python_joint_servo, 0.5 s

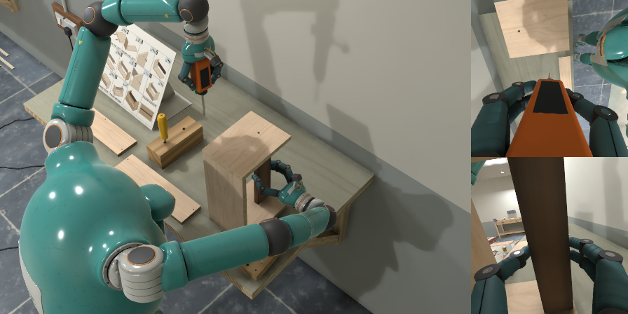R joints 89 27 -125 47 47 83 144, 508 32 151, -25 97 3, 96 25 -8, 53, tips 0 -35 145, 12 35 146, -12 36 146. L joints 141 59 -89 84 -47 108 -116, 378 138 499, 1 1 -100, -99 -11 -1, 35, tips 0 26 145, 12 -26 146, -12 -26 146. Torso joints 487. Base. Camera -128 -983 1605, 31 58 -76, 87 -50 -3
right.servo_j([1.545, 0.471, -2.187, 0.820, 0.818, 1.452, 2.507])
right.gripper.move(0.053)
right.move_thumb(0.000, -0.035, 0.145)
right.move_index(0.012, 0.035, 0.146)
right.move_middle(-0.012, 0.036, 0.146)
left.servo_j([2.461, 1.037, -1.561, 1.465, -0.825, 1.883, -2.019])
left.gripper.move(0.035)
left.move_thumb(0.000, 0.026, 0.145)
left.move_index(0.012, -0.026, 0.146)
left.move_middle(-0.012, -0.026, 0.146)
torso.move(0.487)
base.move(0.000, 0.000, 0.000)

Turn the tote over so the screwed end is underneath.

right.servo_j([1.520, 0.438, -2.191, 0.745, 0.813, 1.473, 2.550])
right.gripper.move(0.038)
right.move_thumb(0.000, 0.002, 0.131)
right.move_index(0.012, 0.001, 0.135)
right.move_middle(-0.012, 0.003, 0.136)
left.servo_j([2.462, 1.035, -1.560, 1.458, -0.826, 1.887, -2.022])
left.gripper.move(0.020)
left.move_thumb(0.000, -0.011, 0.127)
left.move_index(0.012, 0.003, 0.136)
left.move_middle(-0.012, 0.004, 0.134)
